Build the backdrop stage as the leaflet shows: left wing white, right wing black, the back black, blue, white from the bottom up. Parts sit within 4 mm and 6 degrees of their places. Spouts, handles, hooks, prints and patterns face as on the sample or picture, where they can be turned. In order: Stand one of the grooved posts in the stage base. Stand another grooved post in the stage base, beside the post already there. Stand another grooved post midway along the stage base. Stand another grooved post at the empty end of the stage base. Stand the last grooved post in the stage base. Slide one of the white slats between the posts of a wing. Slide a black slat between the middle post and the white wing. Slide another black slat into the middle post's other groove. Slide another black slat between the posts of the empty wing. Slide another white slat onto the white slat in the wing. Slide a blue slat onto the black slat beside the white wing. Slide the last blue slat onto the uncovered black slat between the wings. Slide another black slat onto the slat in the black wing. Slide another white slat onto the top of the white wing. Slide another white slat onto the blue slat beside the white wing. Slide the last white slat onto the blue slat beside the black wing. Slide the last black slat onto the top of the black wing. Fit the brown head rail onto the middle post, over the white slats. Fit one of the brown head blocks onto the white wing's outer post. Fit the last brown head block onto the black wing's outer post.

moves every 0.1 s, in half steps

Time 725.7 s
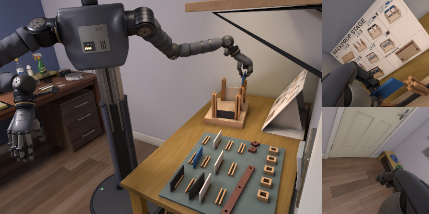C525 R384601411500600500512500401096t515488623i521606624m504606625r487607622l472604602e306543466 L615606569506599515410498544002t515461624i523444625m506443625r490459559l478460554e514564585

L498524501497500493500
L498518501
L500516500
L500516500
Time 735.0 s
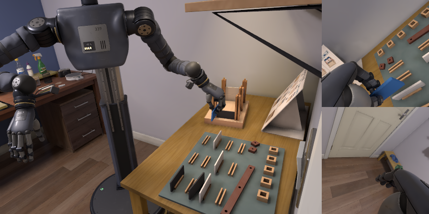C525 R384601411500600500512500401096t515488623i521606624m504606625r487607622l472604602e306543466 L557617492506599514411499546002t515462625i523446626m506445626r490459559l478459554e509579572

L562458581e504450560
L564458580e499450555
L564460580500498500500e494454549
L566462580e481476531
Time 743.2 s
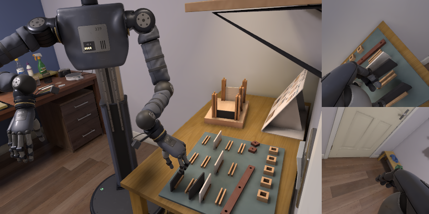C525 R384601411500600500512500401096t515488623i521606624m504606625r487607622l472604602e306543466 L503642422508599513414500551025t515473625i524433626m506433626r490460566l478461560e497595507

L501514502t500494500i500506500m500505500
L501528502498502501500m500506500
L498538501t500494500i500507500m500506500e510498502
L500540500t500494499i500507499m500506499e519494493
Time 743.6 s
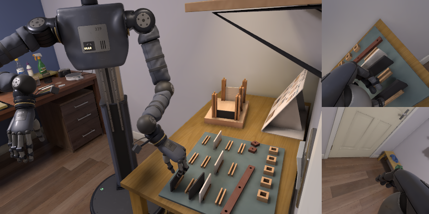C525 R384601411500600500512500401096t515488623i521606624m504606625r487607622l472604602e306543466 L503649422508599512414500552013t515467625i524440626m506439626r490460566l478461560e497595508

L503534501t500495500i500507500m500506500e513496494
L500524500t500495500i500506500m500506500
Lt500496500i500506500m500505500
L500502500t500500499i500502499m500506499
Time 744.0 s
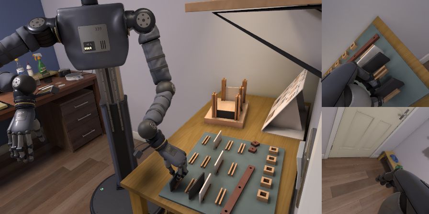C525 R384601411500600500512500401096t515488623i521606624m504606625r487607622l472604602e306543466 L503653422508599512414500552003t515464625i524446626m506445626r490460566l478461560e499594507

Lt500495498i499504498m500502498r500500499l500500499
Lt501492497r500500497l501500497
L500498500m500500499
L500482500r500500497
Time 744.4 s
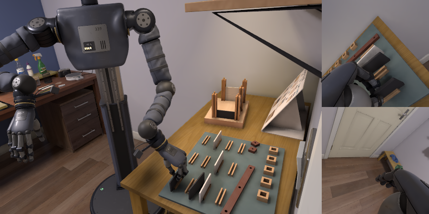C525 R384601411500600500512500401096t515488623i521606624m504606625r487607622l472604602e306543466 L503653422508599512414500552002t515463624i524446626m506445625r490460563l479461557e499594507

L501466502i499504499r500500497l500500498
L506460508
L511462519t500494499m500503499r500499498l500499498
L516472525500492500500
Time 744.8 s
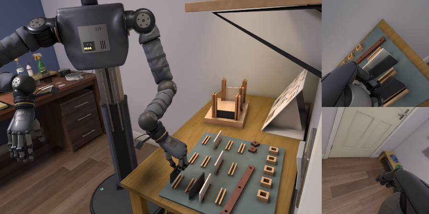C525 R384601411500600500512500401096t515488623i521606624m504606625r487607622l472604602e306543466 L505644424508599512414500551002t515463624i524446626m507445625r490460561l479460555e501594509

L521480530500482500500
L535476547500474500500t501494498r500499499l500499499
L547470568502468499500
L555466580502464499500
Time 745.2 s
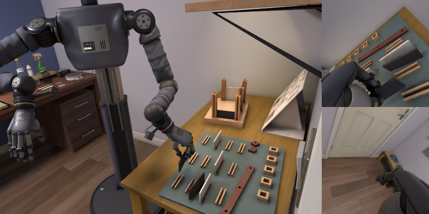C525 R384601411500600500512500401096t515488623i521606624m504606625r487607622l472604602e306543466 L513639436505599514405500532002t515463624i524446626m507445626r490459560l478459554e503595516

L556466582500464500500e521498550
L559466583500464500500e524496551
L559466583502464499500
L557466584502464499500
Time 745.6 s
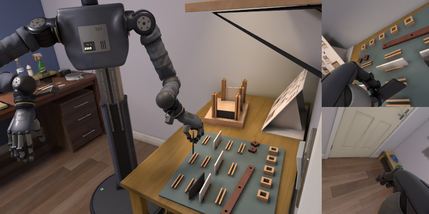C525 R384601411500600500512500401096t515488623i521606624m504606625r487607622l472604602e306543466 L526631454501599514400500506002t515463624i524446626m507445625r490459560l478459554e507594528

L556466582500462500500
L557466584500462500500
L558466581502464499500e482502537
L558466581502464499500e441516521
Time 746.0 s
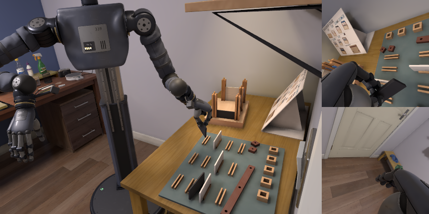C525 R384601411500600500512500401096t515488623i521606624m504606625r487607622l472604602e306543466 L538624472497599513402500478002t515463624i524446626m507445625r490459560l478459554e507594537

L557466584502464499500e423520505
L557466584502464499500e430518491
L557468584502464499500e446512479
L557470584502464499500e461510469
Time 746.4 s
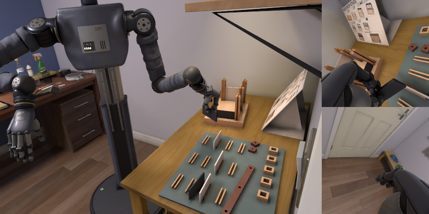C525 R384601411500600500512500401096t515488623i521606624m504606625r487607622l472604602e306543466 L551616490493599512412500452002t515463624i524446626m507445625r490459560l478459554e492597537

L559468583502464499500e476508463
L559468583502464499500e492504455
L559468583502464499500e507500455
L557470584502464499500e521498455
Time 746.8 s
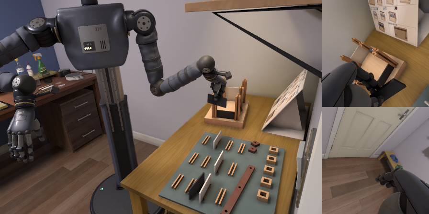C525 R384601411500600500512500401096t515488623i521606624m504606625r487607622l472604602e306543466 L563609509490599510428500430002t515463624i524446626m507445625r490459560l478459554e490598528

L557470584502464499500e534494455
L558470581502466499500t502494498r500499499e546490461
L555470576502466499500e555486467
L544478561500470500500e548486471
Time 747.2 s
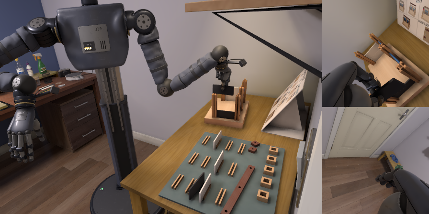C525 R384601411500600500512500401096t515488623i521606624m504606625r487607622l472604602e306543466 L575603526488599507449500414002t516463624i524446626m507445625r490458559l478459554e500596520

L531486543500474500500e537486471
L524492533502484499500e524488471
L519500526502492499500e512492474
L513512518e501496478
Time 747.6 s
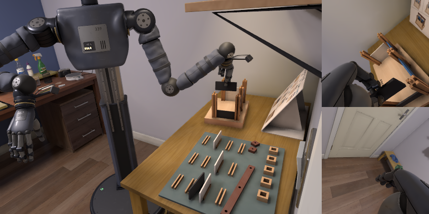C525 R384601411500600500512500401096t515488623i521606624m504606625r487607622l472604602e306543466 L580602533487599506459500409002t516463624i524446626m507445625r490458559l478459554e506594514

L506520508e492500482
L501516502e490502489
L500506500
hold
hold
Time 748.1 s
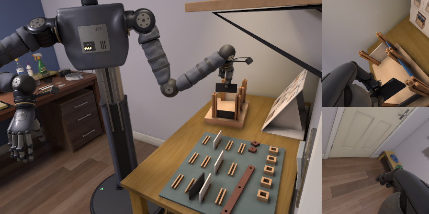C525 R384601411500600500512500401096t515488623i521606624m504606625r487607622l472604602e306543466 L580605533487599506458500409002t516463624i524446626m507445625r490458559l478459554e504594512

L502508499510498498500e490500487
L503518496516496497500e482500475
L500520496512498497500e484500481
L500518500
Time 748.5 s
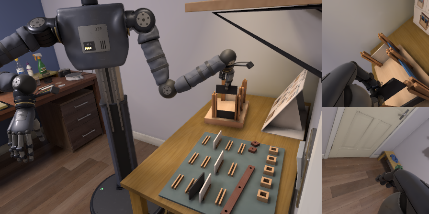C525 R384601411500600500512500401096t515488623i521606624m504606625r487607622l472604602e306543466 L580607533489598514460508409002t516463624i524446626m507445625r490458559l478459554e502594508

L501518502
L501516502
hold
hold
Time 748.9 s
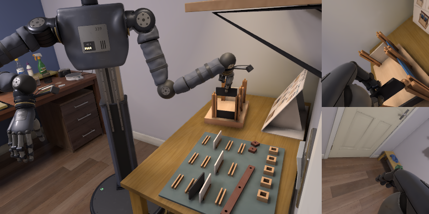C525 R384601411500600500512500401096t515488623i521606624m504606625r487607622l472604602e306543466 L580611533489598514460508409002t516463624i524446626m507445625r490458559l478459554e500594508

L499500498
hold
hold
hold
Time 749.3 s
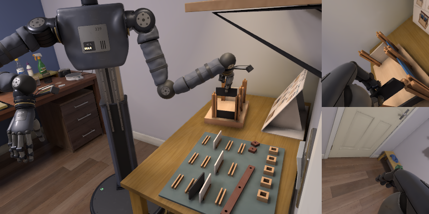C525 R384601411500600500512500401096t515488623i521606624m504606625r487607622l472604602e306543466 L580611533489598514460508409002t516463624i524446626m507445625r490458559l478459554e500594508

L501520502
L501542502499500503500
L499560503
L501570502
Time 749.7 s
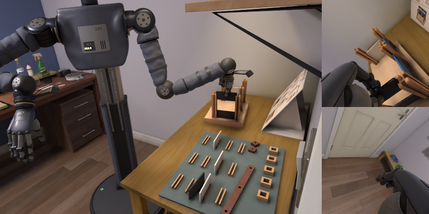C525 R384601411500600500512500401096t515488623i521606624m504606625r487607622l472604602e306543466 L580619533488598513460508409002t516463624i524446626m507445625r490458559l478459554e498595509

L501570502499502498500
L500562500
L500544500
L500528500
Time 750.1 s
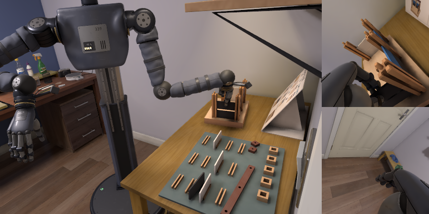C525 R384601411500600500512500401096t515488623i521606624m504606625r487607622l472604602e306543466 L581632534489598513459508409002t516463624i524446626m507445625r490458559l478459554e495596510

L500514500
hold
hold
L500498500t501497499i500502499m500502499
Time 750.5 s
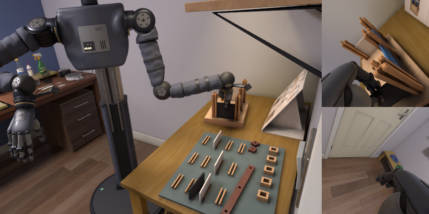C525 R384601411500600500512500401096t515488623i521606624m504606625r487607622l472604602e306543466 L581633534489599513459508409002t516463624i524446626m507445625r490458559l478459554e495596510

Lt499500500i500501500m500501500
L500496500t500501500i500498500m500498500
L500492500t500503500i500497500m500497500
L500478500t500504500i500496500m500495500
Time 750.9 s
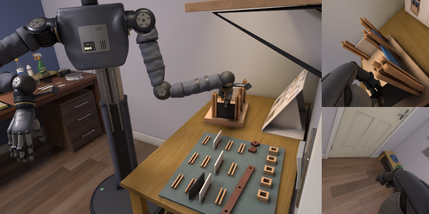C525 R384601411500600500512500401096t515488623i521606624m504606625r487607622l472604602e306543466 L581632534489598513459507409007t515465624i524444626m507443625r490458559l478459554e495596510

L500460500t500503500i500496500
L500434500t500501500i500496500r500502503l500501502
L500412500t500499500r500501505l501502503e523494498
L500408500r500501505
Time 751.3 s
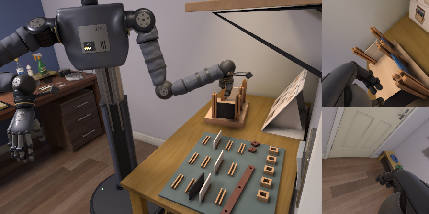C525 R384601411500600500512500401096t515488623i521606624m504606625r487607622l472604602e306543466 L581616533489599513459508409012t515467624i524440626m507440626r490459562l479461556e498595509

L498418496r500500504l501501503
L494444483501502502500l500500502
L487468468501506502500l500500502e495494471
L481488456499516503500r500500501e472496460
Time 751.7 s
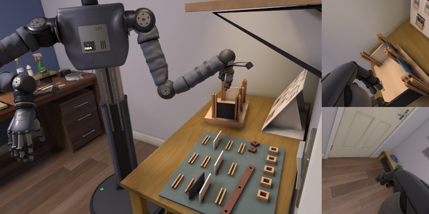C525 R384601411500600500512500401096t515488623i521606624m504606625r487607622l472604602e306543466 L579606529489598514456507411012t515467624i524439626m507440626r490459565l479461559e500594506

L476500443498526501500l500500501
L468512427500532500500
L465520415501536502500
L461524408499536503500e443510507
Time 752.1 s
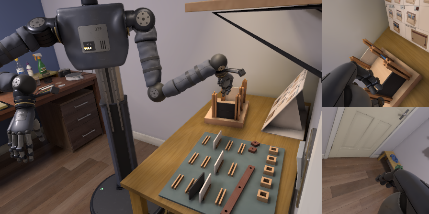C525 R384601411500600500512500401096t515488623i521606624m504606625r487607622l472604602e306543466 L572609512491598516435507424012t515467624i524439626m507440626r490459566l479461559e489594501

L461526403498536501500e460516537
L461526403498536501500e478516557
L460528406497536504500e491512557
L459528407497536504500e495508542
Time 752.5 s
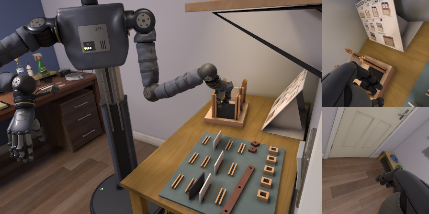C525 R384601411500600500512500401096t515488623i521606624m504606625r487607622l472604602e306543466 L563614491495598517417505444012t515467624i524439626m507440626r490459566l479461559e483597510

L460528406499536503500e501506530
L460528404499536503500e505504520
L462528405497536504500e499500503
L462526405496536502500
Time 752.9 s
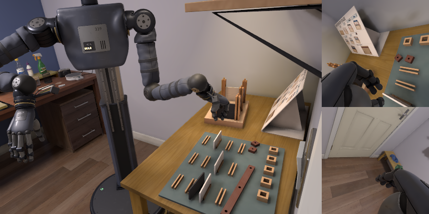C525 R384601411500600500512500401096t515488623i521606624m504606625r487607622l472604602e306543466 L555620471498598518405504469012t515467624i524439626m507440626r490459566l479461559e483598514

L462526405498538501500
L462528405499538503500e507500490
L460528406497536504500e526500494
L463528407496536502500e543496498
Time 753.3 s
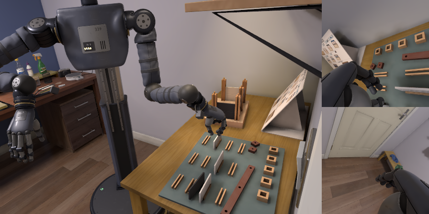C525 R384601411500600500512500401096t515488623i521606624m504606625r487607622l472604602e306543466 L546626450502599517400502496012t515467624i524439626m507440626r490459566l479461559e484598511

L463528407498536501500e557492495
L463530407498536501500e567488488
L463530407497536504500e565484478
L463530407497536504500e548482466
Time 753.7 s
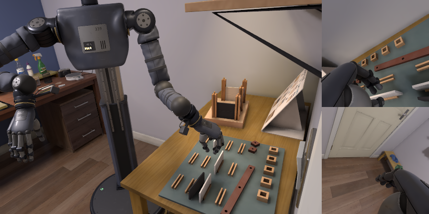C525 R384601411500600500512500401096t515488623i521606624m504606625r487607622l472604602e306543466 L538633429505599516403501524012t515467624i524439626m507440626r490459566l479461559e497595508

L463528407497536504500e535480457
L466526414499534503500e519482456
L472522427498530501500e506484460
L481514449496524502500
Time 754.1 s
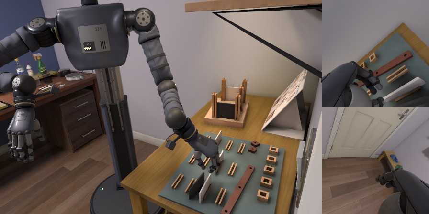C525 R384601411500600500512500401096t515488623i521606624m504606625r487607622l472604602e306543466 L531638412508599514411500546012t515467624i524439626m507440626r490459566l479461559e501591499

L488508470496518502500
L492512477498510501500
L493512475
L494508483
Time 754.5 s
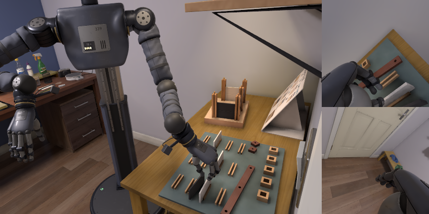C525 R384601411500600500512500401096t515488623i521606624m504606625r487607622l472604602e306543466 L529641407508599513414500552012t515467624i524439626m507440626r490459566l479461559e500590495

L497504495500500500500
hold
hold
hold
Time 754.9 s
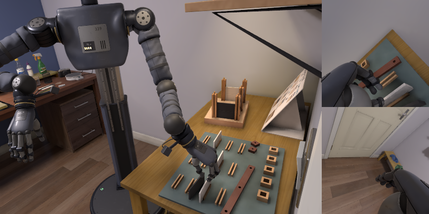C525 R384601411500600500512500401096t515488623i521606624m504606625r487607622l472604602e306543466 L529641407508599513414500552012t515467624i524439626m507440626r490459566l479461559e500590495

hold
L500512500
L498526501
L498538501
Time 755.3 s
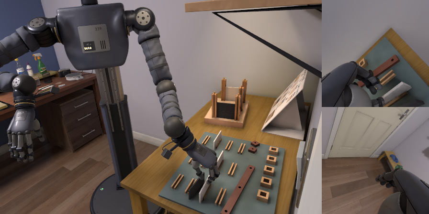C525 R384601411500600500512500401096t515488623i521606624m504606625r487607622l472604602e306543466 L528645407508599513414500552012t515467624i524439626m507440626r490459566l479461559e500590494

L498542501e506498495
L498534501e514496496
L503522501e512496497
L500510500e505498497
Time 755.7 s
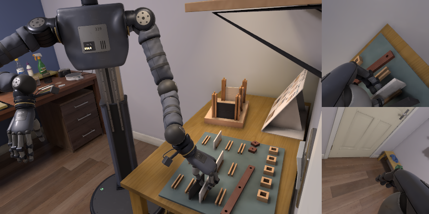C525 R384601411500600500512500401096t515488623i521606624m504606625r487607622l472604602e306543466 L528651407508599513414500552012t515467624i524439626m507440626r490459566l479461559e501589494

hold
L500500500
hold
Lt500496500i500506500m499505500
Lt500495500i500507500m499506500
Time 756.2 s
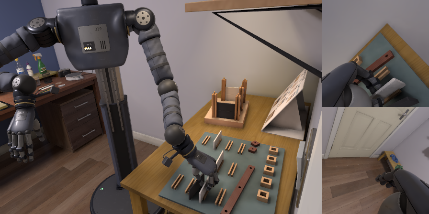C525 R384601411500600500512500401096t515488623i521606624m504606625r487607622l472604602e306543466 L528651407508599513414500552008t515465624i524442626m506442626r490459566l479461559e501589494

Li499507499m500506499
Lt500495500i499506499m500506499
Lt500496499i499503499m500502499
Lt500493498i499503499r500500497l500500498
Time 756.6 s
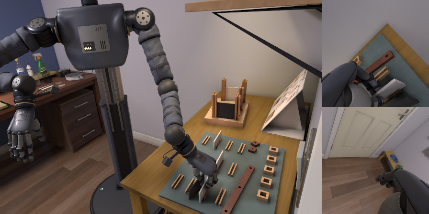C525 R384601411500600500512500401096t515488623i521606624m504606625r487607622l472604602e306543466 L528651407508599513414500552003t515464625i524446626m506446626r490459566l479461559e502589494

Ll501500497
hold
L500496500t501495498m500503499r500500497l501499497
L500480500
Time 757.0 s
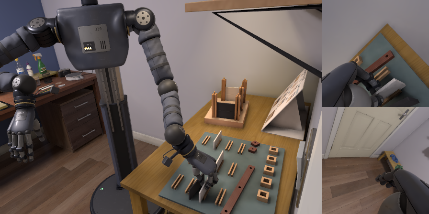C525 R384601411500600500512500401096t515488623i521606624m504606625r487607622l472604602e306543466 L528651407508599513414500552002t515463625i524445626m506445626r490459562l479461556e501589494

L502458504
L507434514r499499498l500499499
L512418530501498502500
L520422548501496502500
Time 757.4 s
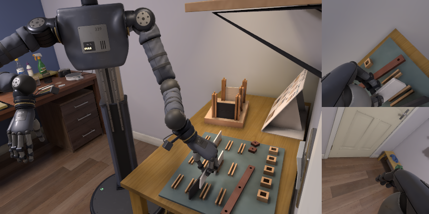C525 R384601411500600500512500401096t515488623i521606624m504606625r487607622l472604602e306543466 L530636411507599512414500551002t515463624i524446626m507445626r490459560l479459554e504590498

L528438564500492500500
L531454571500480500500
L532466573502470499500
L536472582502468499500e515504546
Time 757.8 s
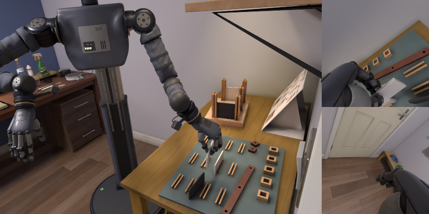C525 R384601411500600500512500401096t515488623i521606624m504606625r487607622l472604602e306543466 L537626427505599513407500537002t515463624i524446626m507445626r490459560l479459554e508592508

L541472593502470499500
L546474598501472502500
L544474599501472502500
L544474599502474499500
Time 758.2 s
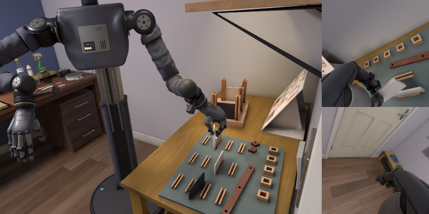C525 R384601411500600500512500401096t515488623i521606624m504606625r487607622l472604602e306543466 L546620448502599514401500516002t515463624i524446626m507445626r490459560l479459554e511592522

L544474599502474499500
L544476599502472499500e511494561
L544476599502472499500
L544476599502472499500
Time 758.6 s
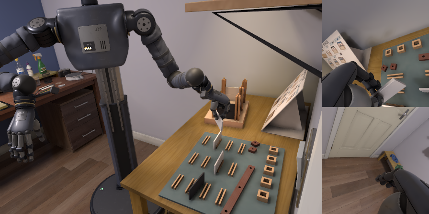C525 R384601411500600500512500401096t515488623i521606624m504606625r487607622l472604602e306543466 L556615469500599514400500496002t515463624i524446626m507445626r490459560l479459554e513591535

L542474600500472500500
L542474600500472500500
L541476598502472499500e501488548
L543476597502472499500
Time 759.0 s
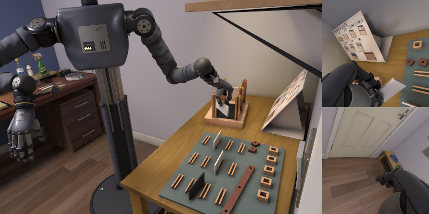C525 R384601411500600500512500401096t515488623i521606624m504606625r487607622l472604602e306543466 L565609491497599514403500475002t515463624i524446626m507445626r490459560l479459554e512590547

L544476599502472499500
L544476599503472501500
L544476599503472501500
L544478599500474500500e500484538
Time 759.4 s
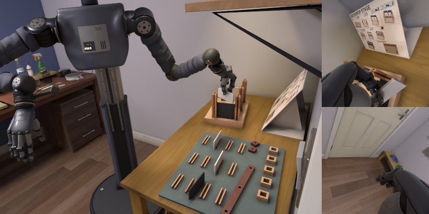C525 R384601411500600500512500401096t515488623i521606624m504606625r487607622l472604602e306543466 L575604512493599513411500455002t515463624i524446626m507445626r490459560l479459554e512587554

L542478600500478500500
L543478601502478499500
L542478600502478499500
L544480599502478499500
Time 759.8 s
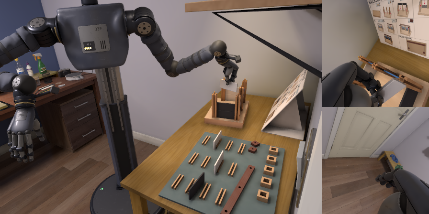C525 R384601411500600500512500401096t515488623i521606624m504606625r487607622l472604602e306543466 L584600534491599512419499441002t515463624i524446626m507445626r490459560l479459554e512584561

L544480599501478497500e511480528
L542480600501476497500e515478526
L543480601502474499500e518478520
L543482601502474499500e521476517
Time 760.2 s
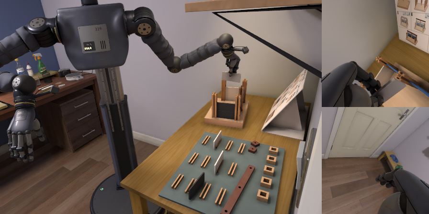C525 R384601411500600500512500401096t515488623i521606624m504606625r487607622l472604602e306543466 L593595556489599510432500427002t515463624i524446626m507445626r490459560l479459554e515580566

L544484599502474499500e525474515
L544486599502474499500e530474512
L541488598502472499500e534472511
L535494583502472499500e531474505
